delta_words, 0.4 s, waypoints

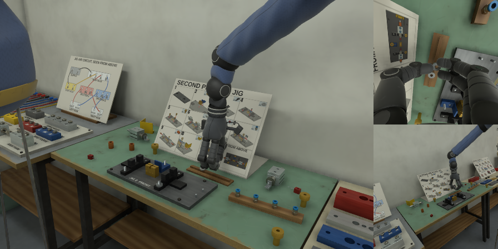R 101 476 925, -1 100 0, -47 0 -88, 7, tips 0 -17 159, 15 11 159, -15 15 161. Base. Camera 521, 1 34 94, 100 -2 0

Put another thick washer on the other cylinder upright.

R left 89 up 26 near 1 ccw 18 close 7t500504498i500499500m500495497 B500500500
